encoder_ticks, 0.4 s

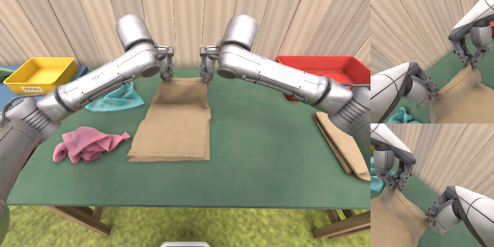R joints 64 43 -54 111 45 -79 64, 699 -74 168, 6 11 -99, 97 21 8, 1, tips 16 36 134, 25 52 135, 7 55 136, -11 52 132. L joints 60 37 -46 110 41 -84 58, 699 63 168, 6 -12 -99, -97 22 -8, 0, tips 17 -41 134, 27 -55 136, 5 -59 135, -12 -51 131. Torso joints 649. Base. Head 0 49. Camera 134 0 544, 66 0 -75, 0 -100 0
2774,2543,1437,3313,2555,1154,2779,1,16,36,134,25,52,135,7,55,136,-11,52,132,2726,2473,1522,3296,2519,1095,2710,0,17,-41,134,27,-55,136,5,-59,135,-12,-51,131,649,0,0,2048,2048,2601

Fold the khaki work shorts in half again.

2775,2545,1439,3316,2560,1151,2778,0,20,68,120,20,34,126,6,43,130,-11,52,131,2727,2474,1523,3298,2523,1092,2709,0,21,-72,119,20,-35,127,5,-49,130,-12,-51,131,649,0,0,2048,2049,2602
